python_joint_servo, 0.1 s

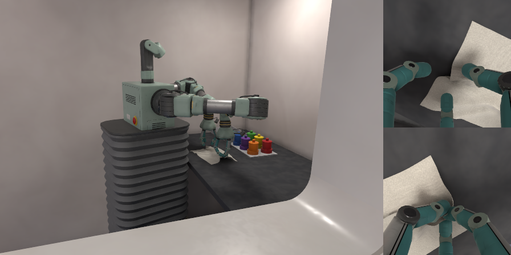R joints 91 46 -104 132 -130 104 33, 362 -218 920, -2 -11 -99, -94 -34 6, 6, tips 0 -4 145, -6 5 144, -19 9 142. L joints 97 9 -107 111 -119 95 31, 392 1 927, 3 11 -99, 74 -67 -5, 46, tips 0 30 146, 28 -16 147, -27 -16 146. Torso joints 388. Base. Camera -479 -1257 1396, 50 83 -24, 86 -52 1
right.servo_j([1.592, 0.809, -1.814, 2.297, -2.270, 1.814, 0.579])
right.gripper.move(0.006)
right.move_thumb(0.000, -0.004, 0.145)
right.move_index(-0.006, 0.005, 0.144)
right.move_middle(-0.019, 0.009, 0.142)
left.servo_j([1.685, 0.149, -1.866, 1.941, -2.078, 1.661, 0.543])
left.gripper.move(0.046)
left.move_thumb(0.000, 0.030, 0.146)
left.move_index(0.028, -0.016, 0.147)
left.move_middle(-0.027, -0.016, 0.146)
torso.move(0.388)
base.move(0.000, 0.000, 0.000)

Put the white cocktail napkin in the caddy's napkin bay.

right.gripper.move(0.016)
right.move_thumb(0.000, 0.016, 0.132)
right.move_index(-0.025, -0.015, 0.124)
right.move_middle(-0.004, 0.002, 0.135)
left.servo_j([1.676, 0.148, -1.860, 1.939, -2.079, 1.660, 0.562])
left.gripper.move(0.039)
left.move_thumb(0.000, 0.026, 0.146)
left.move_index(0.024, -0.014, 0.147)
left.move_middle(-0.024, -0.014, 0.146)
